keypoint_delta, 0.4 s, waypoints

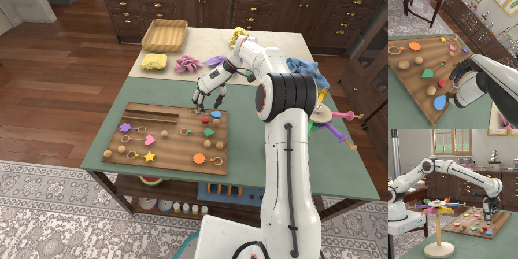R 72 644 639, -1 100 0, -96 -1 -27, 44, tips 21 34 176, 34 99 178, 9 99 178, -14 57 94, -31 56 85. Base. Camera 1513, 0 79 61, 100 0 0

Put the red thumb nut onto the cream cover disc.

R483544475496499499505500502t500500500i500500500m500500500r499500499l501500499 B500500500
